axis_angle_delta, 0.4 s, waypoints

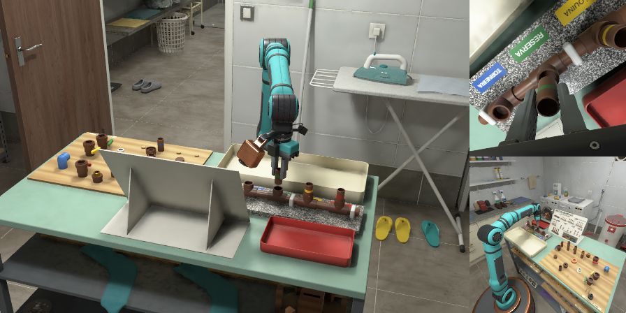R 533 487 989, 0 0 -100, -5 100 0, 24. Base. Camera 1664 1472 1811, -61 -65 -46, -73 68 2

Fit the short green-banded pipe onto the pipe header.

position: 0.0 0.0 -2.1; rotation: 0.91 0.41 -0.10 0.1; gripper: 0.0
base: 0.0 0.0 0.0
